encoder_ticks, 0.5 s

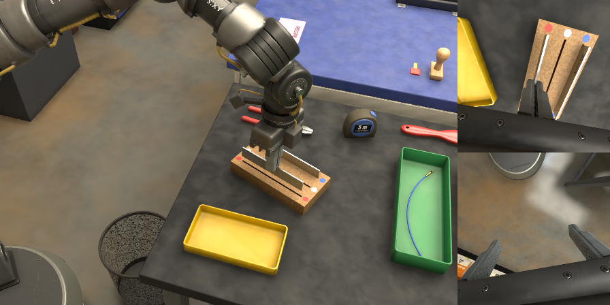R joints 146 -12 -118 81 -56 60 -172, 453 63 1143, 0 0 -100, 0 100 0, 110. L joints -26 118 -6 75 -61 34 112, 380 723 927, 1 -2 -100, -39 92 -3, 2. Torso joints 648. Camera 904 335 1622, -61 33 -72, 47 88 1
3711,1910,705,2967,1414,2734,90,110,1752,3387,1982,2904,1350,2431,3323,2,648

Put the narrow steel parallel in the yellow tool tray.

3712,1911,705,2968,1414,2734,90,110,1790,3335,2044,2860,1325,2555,3396,0,648
